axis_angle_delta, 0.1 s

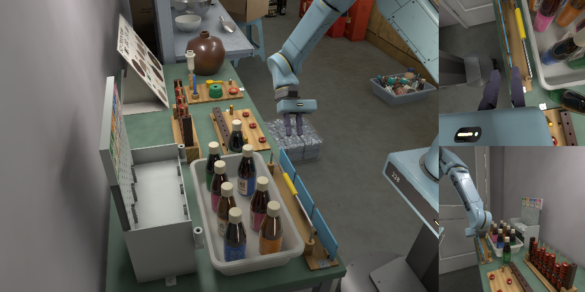R 442 -189 169, 10 73 -68, 99 -4 11, 20. Base. Camera 781 545 726, -15 -78 -61, -98 20 -2

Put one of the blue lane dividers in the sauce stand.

position: 0.5 -1.9 -4.2; rotation: 0.80 0.55 0.25 5.9
base: 0.0 0.0 0.0
